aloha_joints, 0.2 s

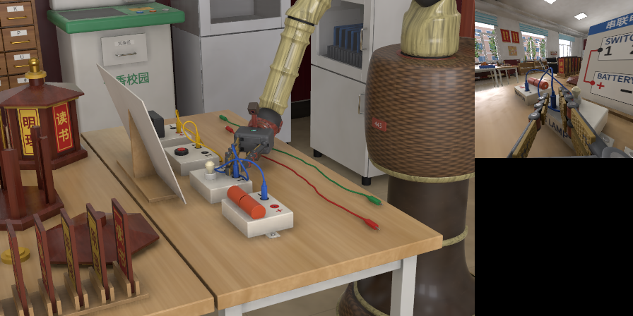R joints 6 36 80 42 125 74 16, 729 143 842, 70 72 -6, 72 -70 1, 22. Torso joints 257. Camera 1399 1476 1407, -42 -84 -35, -89 46 -3
[0.111, 0.635, 1.391, 0.742, 2.178, 1.291, 0.288, 0.16, 0.257]

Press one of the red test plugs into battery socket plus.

[0.111, 0.629, 1.394, 0.745, 2.178, 1.289, 0.286, 0.16, 0.257]
